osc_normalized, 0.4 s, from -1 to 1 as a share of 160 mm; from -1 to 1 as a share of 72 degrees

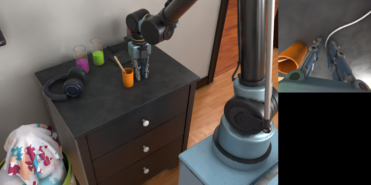R 749 104 21, 0 0 -100, -13 -99 0, 23. Camera -69 636 740, 64 -41 -65, -55 -83 -2

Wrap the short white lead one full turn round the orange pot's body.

[-0.001, 0.001, -0.019, 0.000, 0.000, 0.000, 0.67]
